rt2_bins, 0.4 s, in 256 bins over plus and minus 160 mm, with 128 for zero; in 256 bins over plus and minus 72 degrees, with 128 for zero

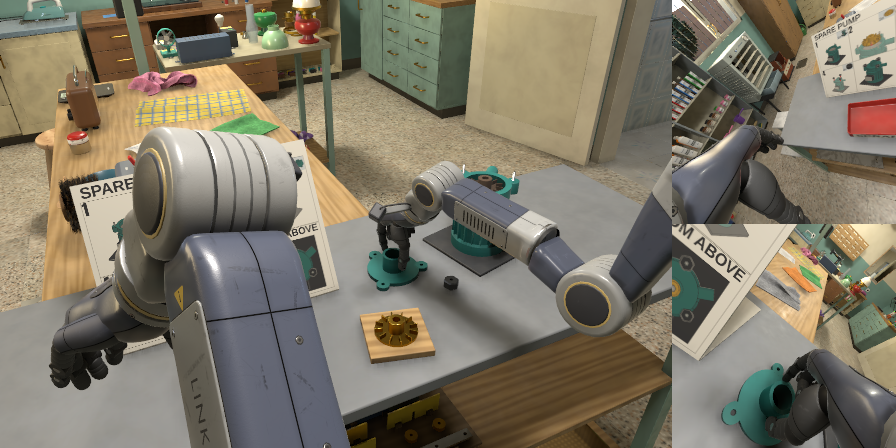R 562 -381 39, 1 0 -100, 80 -60 0, 34, tips 15 13 124, 15 80 125, 6 45 65, -10 42 57, -22 41 52. L 513 240 329, 0 0 -100, -100 -3 0, 96, tips 15 12 123, 21 -106 124, 4 -106 125, -13 -107 122, -28 -104 102. Base. Camera 224 432 667, 42 -73 -53, -88 -47 -4

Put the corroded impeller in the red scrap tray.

0 128 128 137 128 128 128 158 128 129 128 128 128 128 128 127 132 128 127 132 128 126 132 128 128 128 128 128 128 0 128 128 128 128 128 128 128 128 128 128 128 128 128 128 128 128 128 128
